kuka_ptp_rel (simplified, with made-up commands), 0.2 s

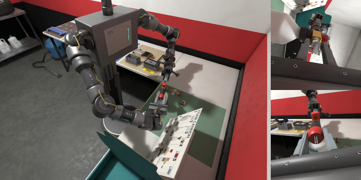R joints 62 19 -95 60 -21 71 32, 501 5 222, -42 90 2, 90 42 15, 36. L joints 35 58 -86 114 17 16 -43, 437 143 225, 43 -90 -3, 4 -2 100, 31. Torso joints 919. Base. Camera 775 -519 907, -48 49 -73, 72 69 -1

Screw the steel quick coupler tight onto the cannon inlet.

R: GRIP(27.0)
L: PTP_REL {A1 -1.78, A2 -0.07, A3 2.77, A4 0.16, A5 -1.80, A6 -0.10, A7 23.70}
